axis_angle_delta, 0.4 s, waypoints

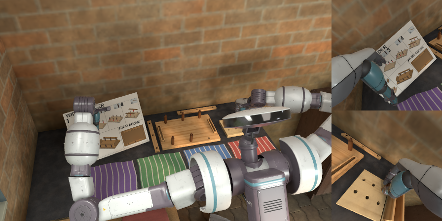R 673 -234 73, 0 0 -100, 100 0 0, 7, tips 22 45 153, 30 72 154, 5 73 155. L 594 613 247, 0 0 -100, -100 0 0, 119, tips 21 14 152, 30 -130 154, 6 -130 154. Base. Camera -582 509 1261, 76 -17 -63, -22 -97 -1

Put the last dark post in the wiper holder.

right position: -0.8 2.8 3.2; rotation: 0.68 0.17 -0.72 0.7; gripper: 0.0; thumb: 0.1 0.9 -0.3; index: 0.0 -0.4 -0.1; middle: 0.0 -0.5 -0.2
left position: 0.0 0.0 0.0
